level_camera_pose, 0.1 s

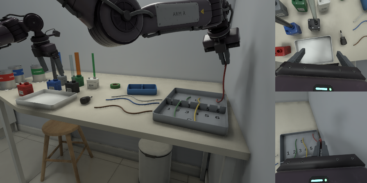R 339 93 651, 48 79 38, 80 -23 -55, 5. L -390 150 763, 12 97 20, 85 0 -52, 110. Camera 1123, 0 32 95, 100 0 0
R585523413548579538580477445005 L402538441512597520585500448110

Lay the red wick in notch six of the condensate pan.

R580530404543585529582476448000
